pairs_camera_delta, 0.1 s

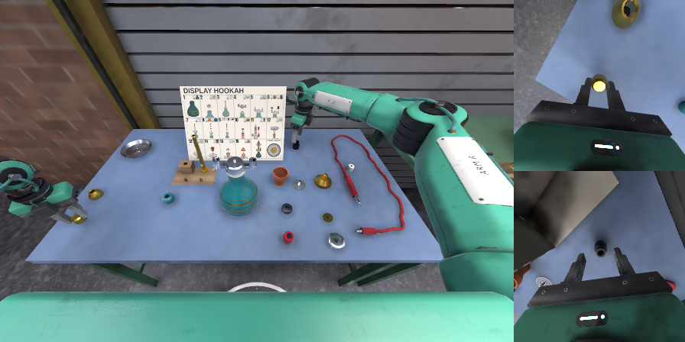R 183 -159 781, -1 67 75, 50 -64 58, 55. L -563 141 532, 0 66 75, 86 -38 34, 30. Base. Head 0 48. Camera 545, 0 -67 -75

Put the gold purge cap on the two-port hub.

R: position x=+0 y=+0 z=+0 | L: position x=+42 y=-27 z=-18 rotation rx=+0.0 ry=-2.9 rz=-3.3 grip=-30 | base forward=+0 left=+0 turn_left=+0.0
